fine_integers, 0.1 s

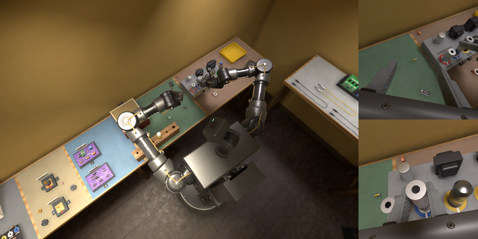R 603 -314 141, 78 3 -62, 4 -100 0, 27. L 557 -62 244, 61 -47 -64, -61 -79 0, 70. Base. Camera -26 308 1279, 35 -24 -91, -56 -83 1
60349,-31430,14097,-28133,-502,-13639,2704,55746,-6226,24422,24806,-8525,11597,6999,0,0,0

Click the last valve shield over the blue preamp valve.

60315,-31444,12527,-28092,-598,-13621,135,55735,-6234,24425,24807,-8526,11599,6999,-1,0,1
